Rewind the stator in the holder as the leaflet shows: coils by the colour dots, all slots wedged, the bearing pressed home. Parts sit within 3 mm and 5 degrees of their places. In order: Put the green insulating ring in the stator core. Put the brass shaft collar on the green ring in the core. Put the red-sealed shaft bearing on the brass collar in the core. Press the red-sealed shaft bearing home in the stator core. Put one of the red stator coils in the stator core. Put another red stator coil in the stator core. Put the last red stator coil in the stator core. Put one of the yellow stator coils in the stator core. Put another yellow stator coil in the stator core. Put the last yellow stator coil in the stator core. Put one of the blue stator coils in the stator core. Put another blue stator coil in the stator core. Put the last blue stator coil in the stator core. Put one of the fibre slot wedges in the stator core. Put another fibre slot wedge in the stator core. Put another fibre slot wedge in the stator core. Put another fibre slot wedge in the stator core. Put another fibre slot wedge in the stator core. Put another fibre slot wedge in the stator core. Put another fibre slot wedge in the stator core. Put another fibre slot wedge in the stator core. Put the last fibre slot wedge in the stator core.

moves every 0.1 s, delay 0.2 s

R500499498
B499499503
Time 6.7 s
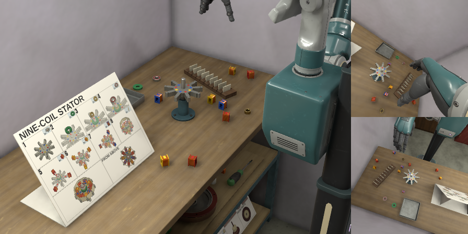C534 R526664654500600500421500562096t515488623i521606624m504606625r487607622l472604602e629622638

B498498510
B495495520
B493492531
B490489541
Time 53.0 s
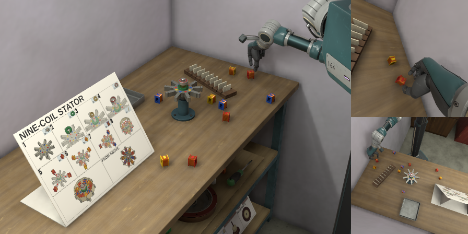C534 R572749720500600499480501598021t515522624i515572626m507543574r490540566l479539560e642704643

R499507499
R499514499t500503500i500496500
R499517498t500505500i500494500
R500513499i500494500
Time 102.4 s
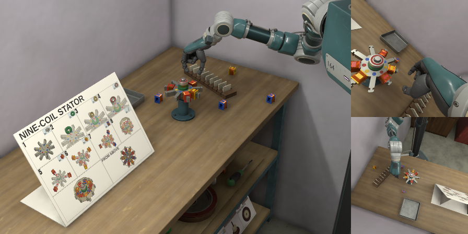C534 R509729676498600496410500544021t515522624i515572626m507543574r490539564l478540557e612702661

R518506522501520499500
R518507522501520499500
R518507522501519500500
R518506522501519500500
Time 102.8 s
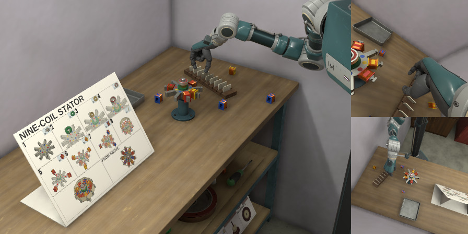C534 R516732686498600498426500567021t515522624i515572626m507543574r490540566l478540559e615706657

R518506522500520499500
R517506522500520499500e497503497
R517507522500520499500
R518507523501520499500
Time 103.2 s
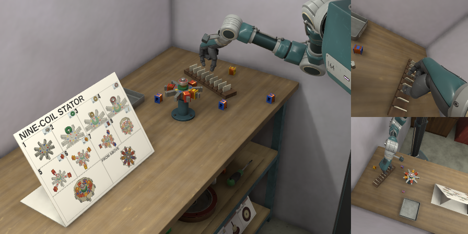C534 R524735696498600499448500585021t515522624i515572626m507543574r490540566l478540559e616709653

R518506522501519499500
R518506522501519499500
R518506522500520499500
R517506522500520500500
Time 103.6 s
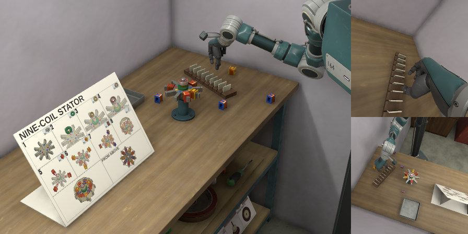C534 R531738705499600499474500597021t515522624i515573626m507543574r490540566l478540559e614710651

R517506523501519500500
R518507523501519499500e490499504
R518506523500520499500e489498506
R518506522500520499500e487498506
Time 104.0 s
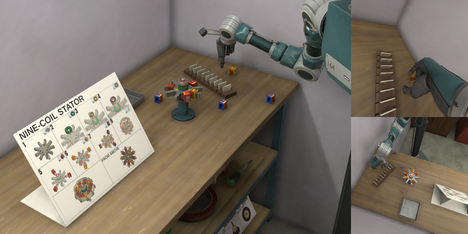C534 R539741715499600499502501600021t515522624i515573626m507543574r490540566l478540559e611711650

R517508520500519499500e486498504
R515509519500517499500
R511511514500512500500
R507512508500507500500
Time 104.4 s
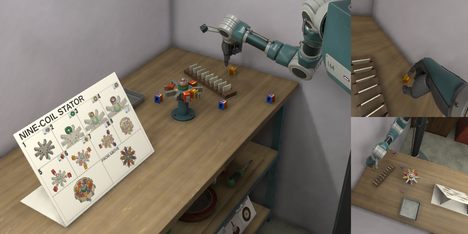C534 R546744724500600499530501595021t515522624i515573626m507543574r490540566l478540559e606711652

R504508503
hold
hold
hold
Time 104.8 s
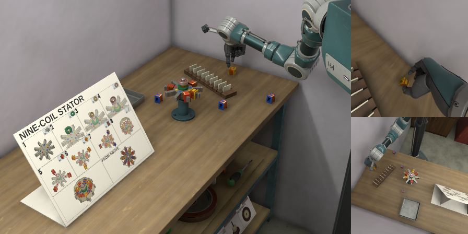C534 R550749729500600499542501591021t515522624i515573626m507543574r490540566l478540559e604711652

R500507499
R500515499t500502500i499496499
R500517499t500504500i499493499
R500513499t500504500i500494500
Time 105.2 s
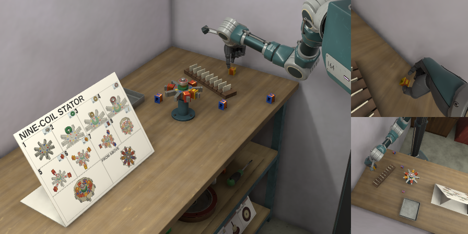C534 R550751729500600499541501591021t515522624i515572626m507543574r490540566l478540559e604711652

R501506499t500504500i500496500
R501502499t500503500i500495500
Rt500503500i500495500
Rt500504500i501495500
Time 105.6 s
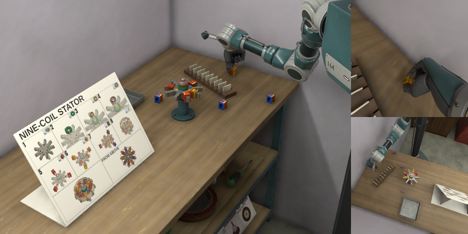C534 R550755729500600499541501591013t515527624i515566625m507543574r490540566l478540559e603712651

Rt500501500i500498500
Rt501507498i501493497m500500499r500500499l501500499
Rt501512497i502487496m500500497r500500497l501500497
Rt501514496i502486495
R500497499t501514496m500500497r500500497l501500497
